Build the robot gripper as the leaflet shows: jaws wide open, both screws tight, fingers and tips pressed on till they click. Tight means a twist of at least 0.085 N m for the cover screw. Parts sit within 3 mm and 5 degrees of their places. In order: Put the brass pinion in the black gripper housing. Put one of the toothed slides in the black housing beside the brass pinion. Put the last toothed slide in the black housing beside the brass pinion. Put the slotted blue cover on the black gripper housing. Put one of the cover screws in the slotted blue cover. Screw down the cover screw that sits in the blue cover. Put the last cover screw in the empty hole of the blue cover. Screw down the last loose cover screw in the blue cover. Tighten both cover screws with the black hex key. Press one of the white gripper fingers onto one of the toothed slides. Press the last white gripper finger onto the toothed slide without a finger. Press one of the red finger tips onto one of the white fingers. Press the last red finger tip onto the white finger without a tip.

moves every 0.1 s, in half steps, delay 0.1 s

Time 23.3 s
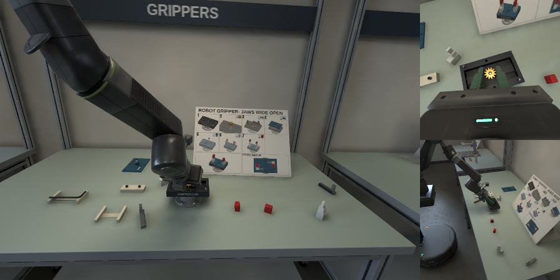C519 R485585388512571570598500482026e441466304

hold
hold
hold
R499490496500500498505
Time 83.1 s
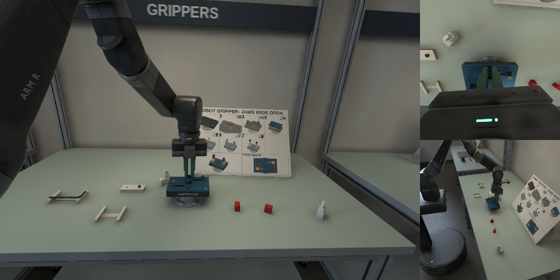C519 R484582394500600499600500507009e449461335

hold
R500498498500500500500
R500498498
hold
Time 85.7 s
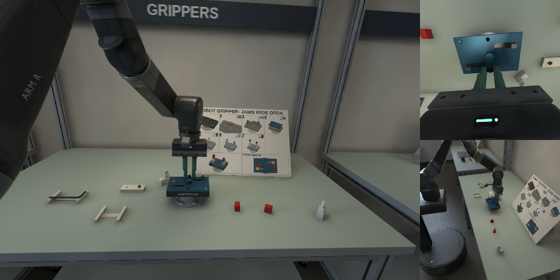C519 R484582394500600500401500484016e450461335

R500498498500392500500
R500498498500394500500
R500498498500394500500
R499498496500392500500
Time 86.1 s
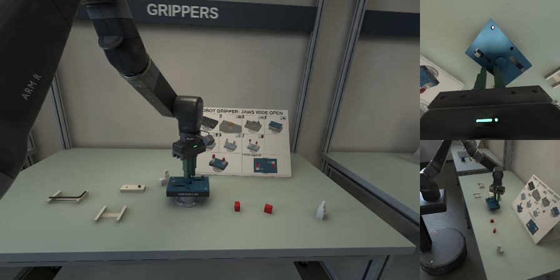C519 R484582394499600500444500417016e450461335

R498498499500392500500
R498498499502392500500
R500498498502392500500
R500498498500394500500
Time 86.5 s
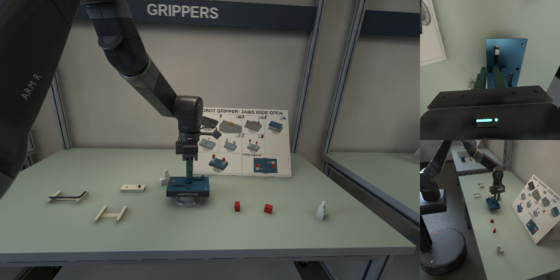C519 R484582394499600500523500403016e450461335

R500498498500394500500
R498500499500400500500
R500498498500438500500
R500498498502478500500
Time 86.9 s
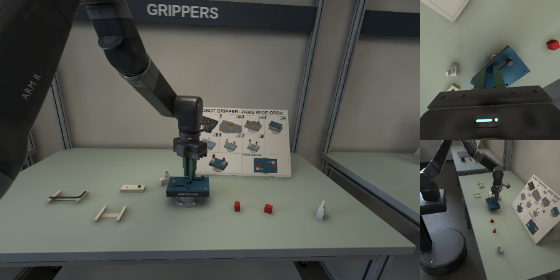C519 R484582394500600499583500444016e449461335

hold
R498498499500500500484
hold
hold
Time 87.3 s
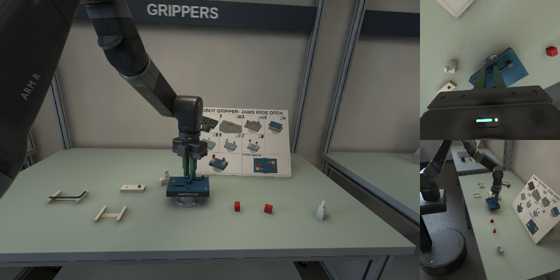C519 R484582394500600500585500448016e449461335

hold
hold
hold
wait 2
R499498496500546500500
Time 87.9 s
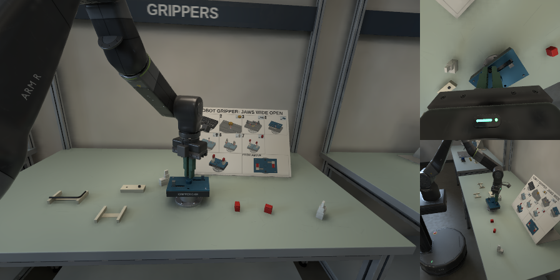C519 R484582394500600500585500448009e449461335

R499500496500592500500
R499500496500606500500
R500498498500608500500
R500498498500608500500
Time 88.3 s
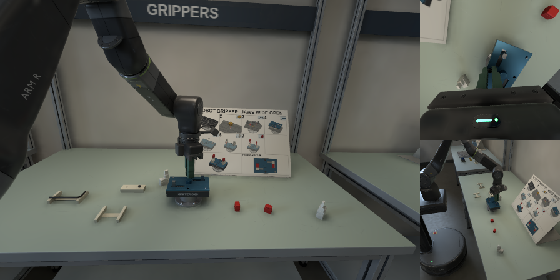C519 R484582394500600500536500407009e450461335

R498500499500606500500
R498500499500606500500
R498500499500608500500
R498500499500608500500
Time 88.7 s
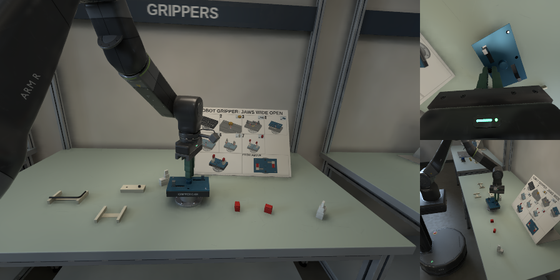C519 R484582394500600500457500410009e449461335

R498498499500608500500
R500498500500608500500
R500500500500606500500
R500500500500606500500
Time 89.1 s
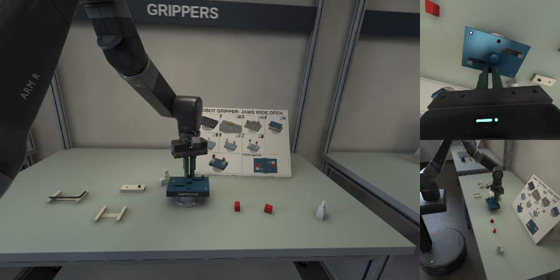C519 R484582394500600500405500470009e449461335

R500500500500608500500
R500500500502608500500
R500498500502608500500
R500498500502608500500
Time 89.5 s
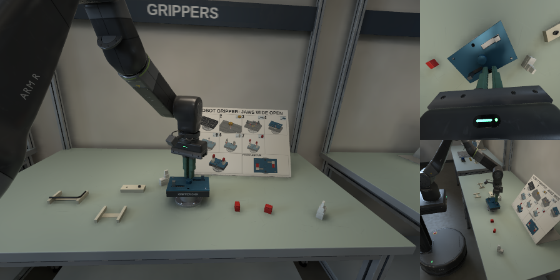C519 R484582394500600500413500549009e449461335

R500500500502608500500
R502500500502606500500
R502500500500606500500
R502498500500608500500
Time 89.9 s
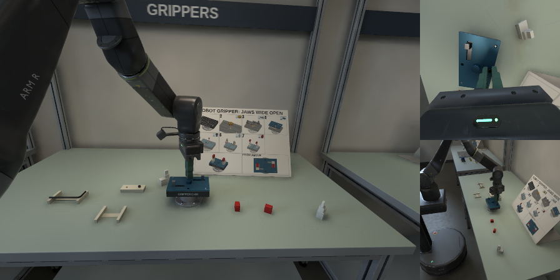C519 R484582394500600500476500597009e449461335

R502498500502608500500
R501498498501608498500
R501498498500608498500
R501498498500608500500
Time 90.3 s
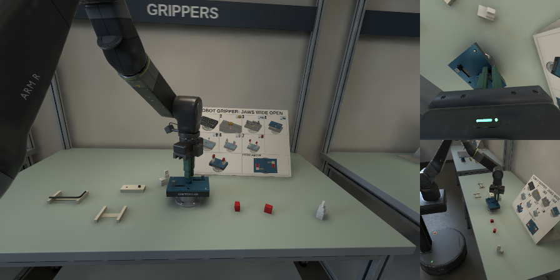C519 R484582394500600500555500583009e449461335

R501498498500608500500
R501498498500606500500
R501498498500600498515
R501498498500562498507
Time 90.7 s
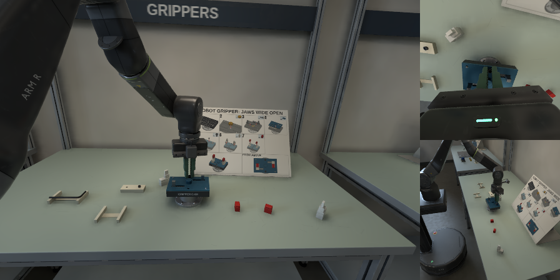C519 R484582394499600500596501527009e450461335

R501498498500522500500
hold
hold
hold
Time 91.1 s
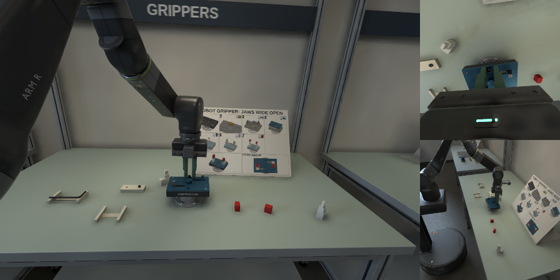C519 R484582394500600500600500498016e450461335

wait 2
R497500497500454500500
R497500497500408500500
R498498499502394500500
R500498500502392500500
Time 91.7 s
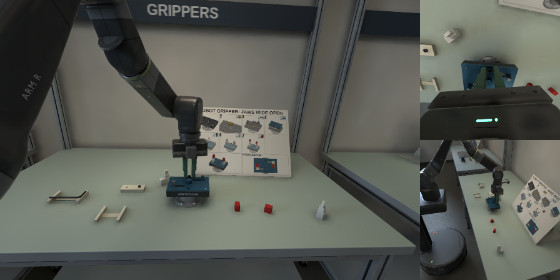C519 R484583394500600499595500532016e450461335

R500498498500392500500
R500498498500394500500
R500498498500394500500
R500498498500392500500
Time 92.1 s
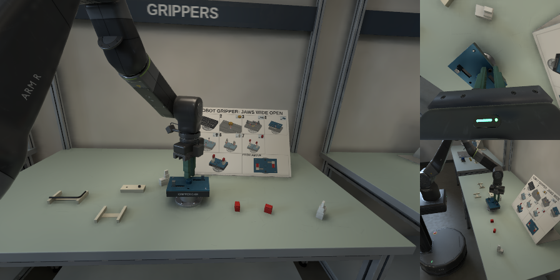C519 R484582394500600500541500591016e449461335

R498498499500392500500
R498498499500392500500
R500498498500392500500
R500498498500394500500
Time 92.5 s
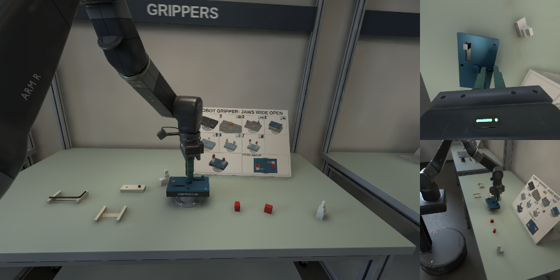C519 R484582394500600500471500596016e449461335

R500500498500394500500
R498500499500392500500
R498498499500392500500
R500498498500392500500
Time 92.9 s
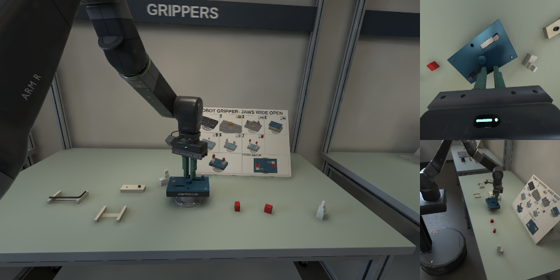C519 R484583394500600500406500535016e450461335

R500498498500392500500
R500498498500394500500
R498498499502394500500
R498498499502392500500
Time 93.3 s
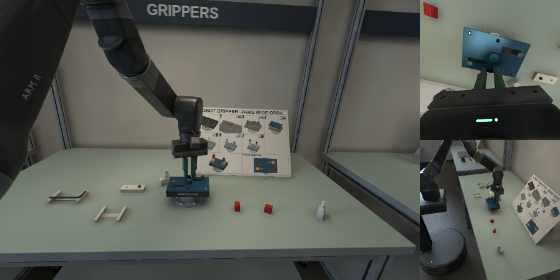C519 R484582394500600500407500464016e450461335

R500498498500392500500
R500498498500392500500
R500498498500394500500
R500498498500394500500
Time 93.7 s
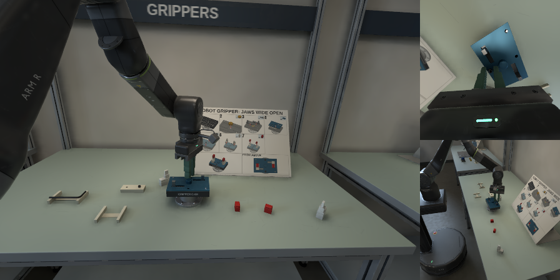C519 R484582394500600500472500404016e450461335

R498498499500392500500
R498500499500392500500
R500498498502392500500
R500498498502400500500
